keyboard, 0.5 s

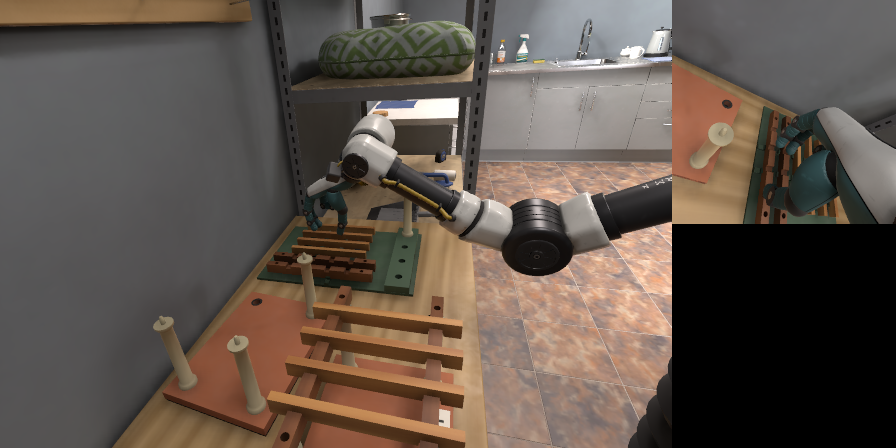R -49 369 677, 0 100 3, -85 -2 53, 45, tips 15 17 124, 24 76 125, 6 77 126, -10 40 66, -21 39 60. Base. Camera 583, -4 47 88, 100 9 0

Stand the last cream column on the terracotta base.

> d74 r1 w88
